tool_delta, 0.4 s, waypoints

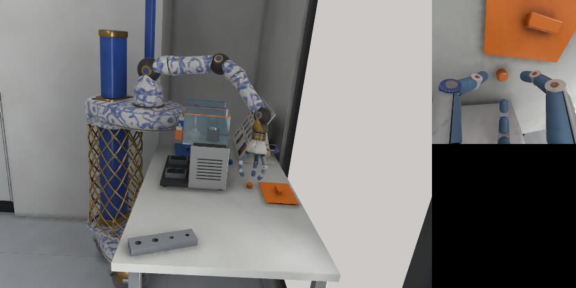R 203 569 1319, -8 97 -24, -29 -25 -92, 65, tips 0 -40 147, 35 20 147, -35 20 147. Base. Camera 1349, 3 32 95, 100 -9 0

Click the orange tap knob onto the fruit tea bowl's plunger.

R499491537500501499463t500521500i483491500m517491500 B500500500
